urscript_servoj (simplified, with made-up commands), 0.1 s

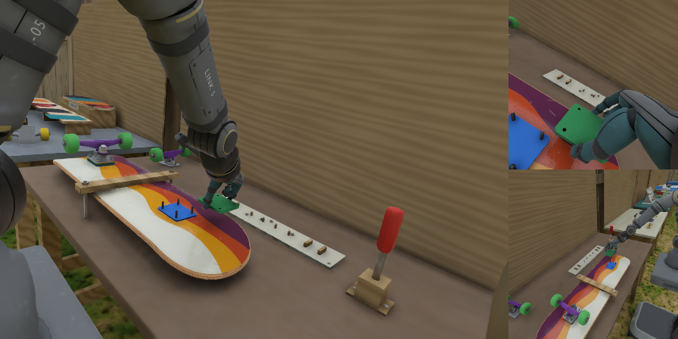R joints 39 19 50 126 -8 1 20, 483 129 122, 1 37 -93, 100 0 1, 35, tips 13 7 105, 13 71 106, 5 37 54. Torso joints 585. Base. Camera 68 -309 377, 73 62 -28, 67 -73 14
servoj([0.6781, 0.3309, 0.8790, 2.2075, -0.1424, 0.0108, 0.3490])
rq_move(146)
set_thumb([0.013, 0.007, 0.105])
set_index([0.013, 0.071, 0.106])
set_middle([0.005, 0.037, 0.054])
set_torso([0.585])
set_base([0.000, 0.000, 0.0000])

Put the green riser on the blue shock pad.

servoj([0.6703, 0.2890, 0.8980, 2.2517, -0.1197, -0.0047, 0.3692])
rq_move(194)
set_thumb([0.013, 0.016, 0.104])
set_index([0.014, 0.063, 0.105])
set_middle([0.005, 0.037, 0.053])
set_base([0.000, 0.000, 0.0002])
